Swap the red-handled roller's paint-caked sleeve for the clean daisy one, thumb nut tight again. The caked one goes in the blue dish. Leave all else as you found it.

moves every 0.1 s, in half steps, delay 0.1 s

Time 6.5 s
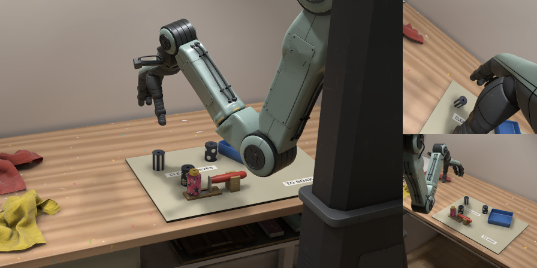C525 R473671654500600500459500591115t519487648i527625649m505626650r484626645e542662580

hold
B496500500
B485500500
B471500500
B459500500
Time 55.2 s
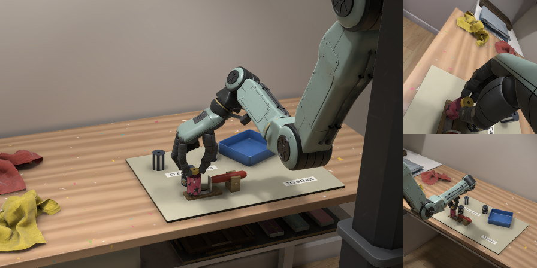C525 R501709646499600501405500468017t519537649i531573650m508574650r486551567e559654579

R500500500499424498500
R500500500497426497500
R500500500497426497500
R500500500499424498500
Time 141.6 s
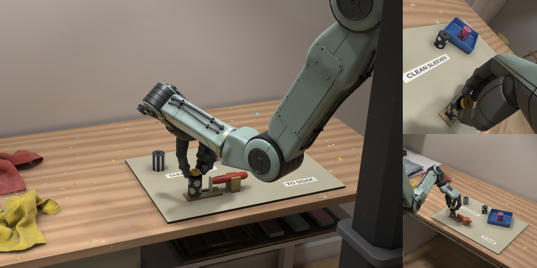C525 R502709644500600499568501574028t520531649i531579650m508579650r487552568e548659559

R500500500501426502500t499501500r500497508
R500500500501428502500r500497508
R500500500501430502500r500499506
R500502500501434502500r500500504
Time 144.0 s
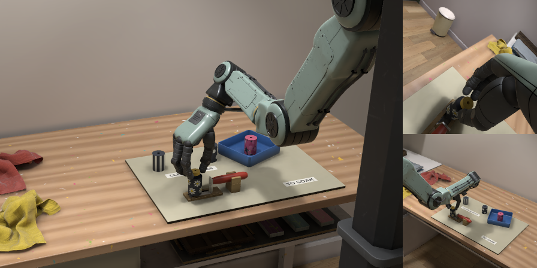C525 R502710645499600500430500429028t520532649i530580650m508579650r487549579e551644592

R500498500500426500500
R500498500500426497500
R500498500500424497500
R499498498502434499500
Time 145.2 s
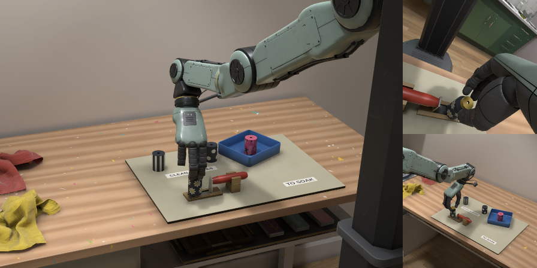C525 R502710645500600500510500401026t520534649i530579650m508579650r487549579e535624605

Rt500506500i500494500
Rt500501499i500499499m500495500
R500500500500502500500m500495500
R500500500500504500500t500506498i500496499m500500499
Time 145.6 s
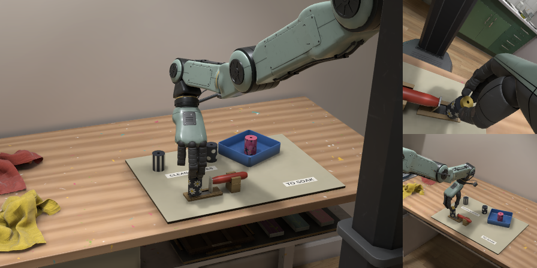C525 R502710645500600500510500400020t519535649i531575650m508573650r487549579e535624605

R500500500500516500500t501511498i500494499m500499498r500500498
R500500500500534500500t501509499i500496500m500500499r500500496
R503500500500552500500i499495499m500498499
R502500499500566500500t501508498m500497499r500500497
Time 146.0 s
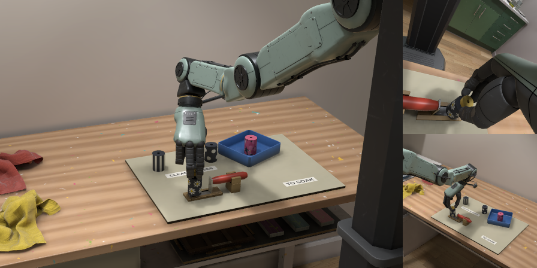C525 R502710645500600500485500401018t519537649i531575650m508575649r487549576e540630602

R500500500500572500500t502509498i499494498r500500497
R500502500501574502500t502510497m499496499r500500497
R500502500501576502500i499493498r500501497
R502500499500576503500r500501497
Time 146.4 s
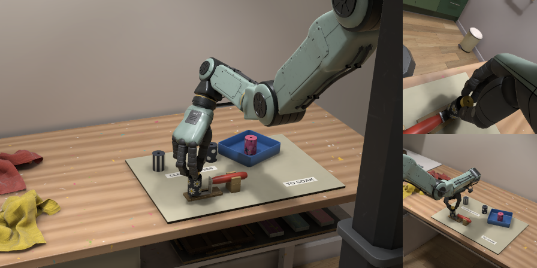C525 R502710645501600500435501424017t519537649i531574650m508574649r487549572e551644592

R500500500500574503500m500497499r500501497
R500502500500574500500
R500502500500576500500t503510498r500501498
R500500500501576502500
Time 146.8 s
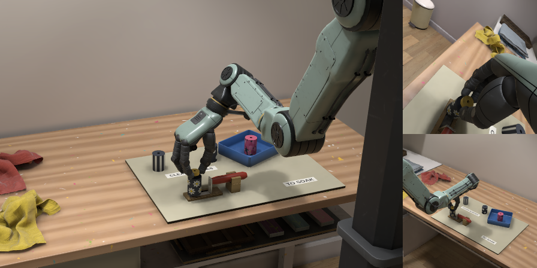C525 R502710645500600499404500471017t519537649i531574650m508574649r487550569e559655578

R500500500503574500500r500501498
R500502500502574499500
R499502498500572500500
R499500498501570502500
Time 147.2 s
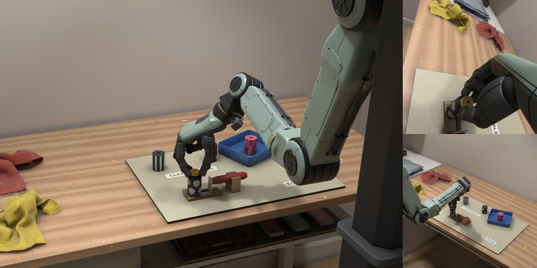C525 R502710645500600499404500527017t519537649i531574650m508574649r487551567e564662562

R500500500503568500500
R500500500502564499500
R500502500502562499500
R498502501502560499500
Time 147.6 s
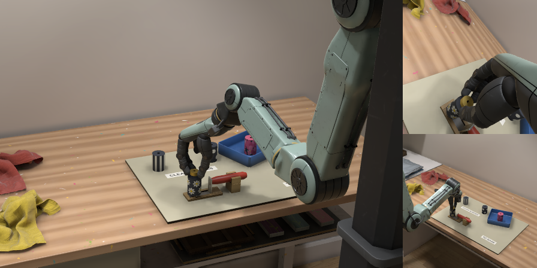C525 R502710644499600499429500570017t519537649i531574650m508574649r487551567e566665551

R500500500502560499500
R500500500502558499500
R500500500502558499500
R498500501502558499500
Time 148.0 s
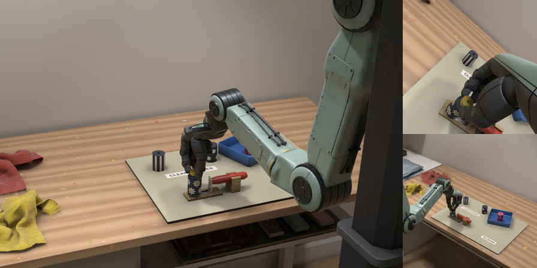C525 R502710644499600500471500596017t520537649i532574650m508574649r487551567e566665548

R498500501500560500500
R500500500500562500500
R500502500499564498500
R498502501499570498500
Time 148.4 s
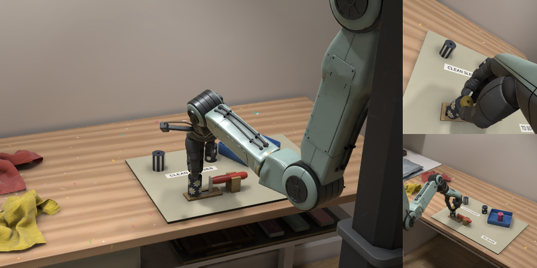C525 R502710645499600500513500599017t520537649i532574650m508574649r487551567e560664550

R498500501499574498500
R500500500499574498500
R500502500499574498500
R500502500499574498500
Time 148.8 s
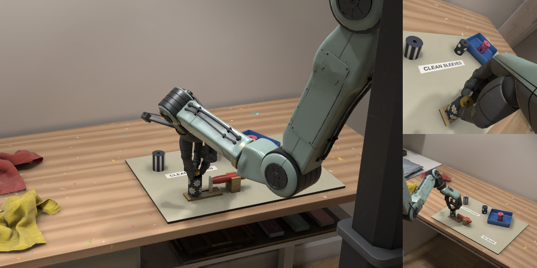C525 R502710645499600501564500577017t520537649i531574650m508574649r487551567e549659559

R500500500499574498500
R500500500497576500500
R501500502497570500500
R501500502497552500500
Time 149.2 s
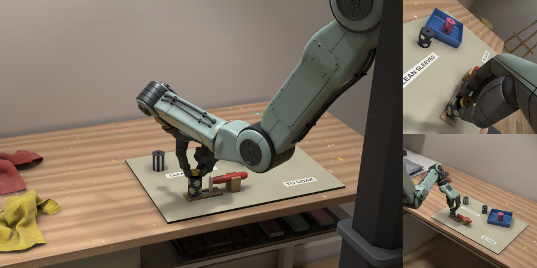C525 R502710645500600501595500532017t520537649i531574650m508573649r487551567e536651570

R501500502497532500500
R503500500497516500500
hold
hold
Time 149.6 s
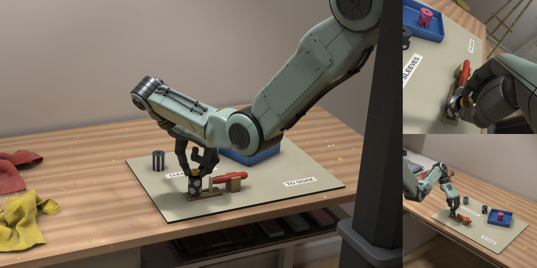C525 R502710645500600500599500517017t520537649i531574650m508573649r487551567e533647575

R500502500500498500500t502509497i498494498m500499499
Rt501504499i499497499m500499500
R500500500498496501500t500500501i501500500m500500501
R500500500498492501500t500499500i501501500m500501500
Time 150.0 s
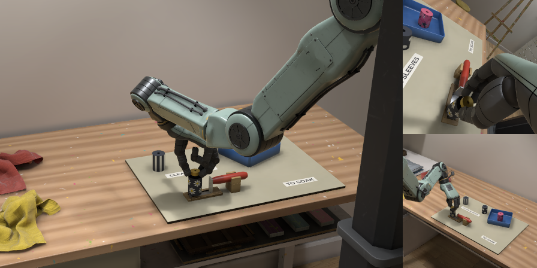C525 R502710645500600500598500519020t519535650i532574650m508574650r487551567e534648574

R500500500500478500500i500501500
R500500500500460500500t500500499i499501500m500502500
R500502500500442500500t500498500i500502500m500503500
R502500499501430502500t500496500i500505500m500505500r500499502
